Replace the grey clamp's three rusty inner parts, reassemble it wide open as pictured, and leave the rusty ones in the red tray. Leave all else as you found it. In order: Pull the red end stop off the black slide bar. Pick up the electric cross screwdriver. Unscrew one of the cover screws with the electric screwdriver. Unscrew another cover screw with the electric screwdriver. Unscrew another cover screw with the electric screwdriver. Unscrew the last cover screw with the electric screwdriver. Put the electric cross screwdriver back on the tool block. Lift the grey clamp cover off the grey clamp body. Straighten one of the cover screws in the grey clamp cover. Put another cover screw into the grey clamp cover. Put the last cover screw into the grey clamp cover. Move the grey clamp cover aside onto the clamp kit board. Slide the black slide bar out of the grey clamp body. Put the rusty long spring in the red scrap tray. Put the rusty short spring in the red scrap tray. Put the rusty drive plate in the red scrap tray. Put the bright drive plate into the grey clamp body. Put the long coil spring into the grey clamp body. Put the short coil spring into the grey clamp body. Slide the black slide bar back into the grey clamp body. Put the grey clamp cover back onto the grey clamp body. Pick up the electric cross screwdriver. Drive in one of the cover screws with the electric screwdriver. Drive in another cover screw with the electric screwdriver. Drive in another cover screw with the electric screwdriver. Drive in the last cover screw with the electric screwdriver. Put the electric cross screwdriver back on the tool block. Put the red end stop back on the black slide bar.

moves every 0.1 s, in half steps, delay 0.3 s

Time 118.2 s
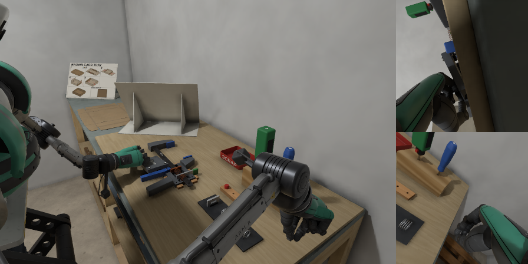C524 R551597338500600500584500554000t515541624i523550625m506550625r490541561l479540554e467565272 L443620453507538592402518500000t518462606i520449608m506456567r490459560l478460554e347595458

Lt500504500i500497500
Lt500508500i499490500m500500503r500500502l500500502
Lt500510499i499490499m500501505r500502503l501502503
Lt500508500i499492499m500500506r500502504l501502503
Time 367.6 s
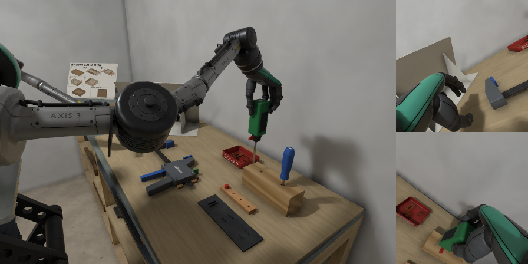C524 R550556414501600497585501553036t516520624i521571626m504571625r487570621l473566609e479535340 L429605494547587518433548443045t515484624i524424625m506423625r490460566l479461559e318532472

L434496564496462486500
L434494564496462486500
L435494566497464488500
L435494566497464488500e490494493
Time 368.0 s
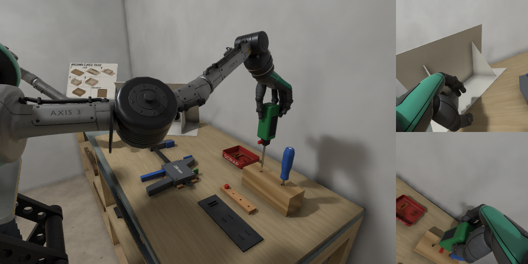C524 R554557412501600497584500554036t516520624i521571626m504571625r487570621l473566609e479533340 L416604508549582529456552427045t515483624i524423625m506423626r490460567l478461560e315525471

Re503494497 L436494563496462486500e490496498
L436492563496462486500
L435492566497464488500
L437496565497464488500
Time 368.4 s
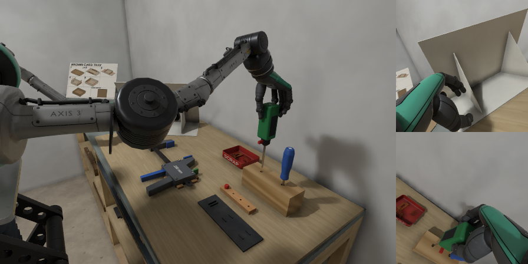C524 R554557412502600497584500554036t516520624i521571626m504571625r487570621l473566609e479533340 L402602523548579540482553417045t515483624i524423625m506423625r490460567l478461560e314522470

L444492566497464488500
L454490569497468488500
L472490574499484492500
L487488578499502498500
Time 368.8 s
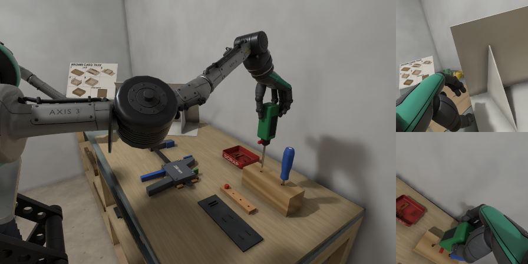C524 R554557412502600497584500554036t516520624i521571626m504571625r487570621l473566609e479533340 L389601537543575550509551414045t515483624i524423625m506423625r490460567l478461560e313521470

L501488576500510500500
L514488566501510502500
L529492540
L536494512502504499500
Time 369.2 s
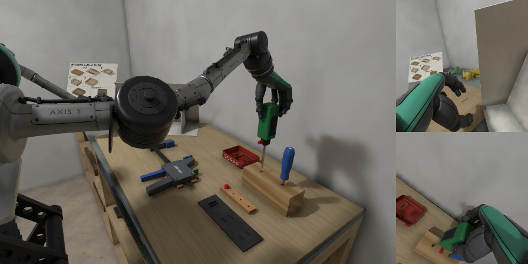C524 R554557412502600497584500554036t516520624i521571626m504571625r487570621l473566609e479533340 L384599553542574552518549415045t515483624i524423625m506423625r490460567l478461560e314523470

L528498499
hold
hold
hold
